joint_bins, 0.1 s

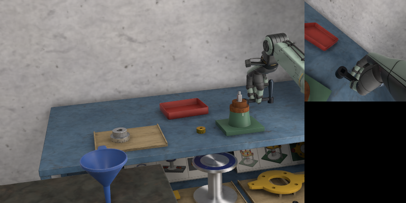R joints -6 7 100 -3 -69 3, 628 68 68, 2 -2 -100, 100 5 1, 12, tips 19 40 148, 31 70 150, 9 70 150, -13 52 68. Torso joints 780. Camera -846 583 584, 95 -7 -32, -10 -99 -6

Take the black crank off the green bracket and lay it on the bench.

128 129 123 127 133 127 0 128 128 128 128 128 128 128 128 128 128 128 128 128
